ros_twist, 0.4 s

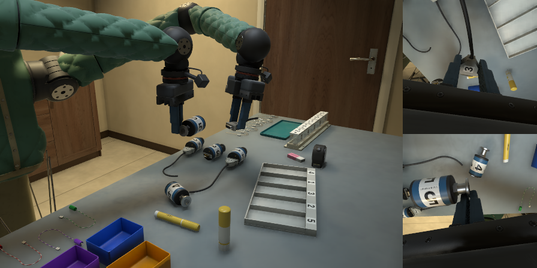R 654 332 995, 0 -1 -100, 37 -93 1, 3. L 732 481 993, -5 -20 -98, 96 -26 1, 30. Camera 1300 -181 1265, -69 64 -33, 68 73 -1

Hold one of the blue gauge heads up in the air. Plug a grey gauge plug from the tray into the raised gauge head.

right_twist: {linear: {x: 0.042, y: 0.041, z: 0.000}, angular: {x: 0.00, y: 0.00, z: -1.06}}
right_gripper: {position: 0.000}
left_twist: {linear: {x: 0.000, y: 0.000, z: 0.000}, angular: {x: 0.00, y: 0.00, z: 0.00}}
left_gripper: {position: 0.020}
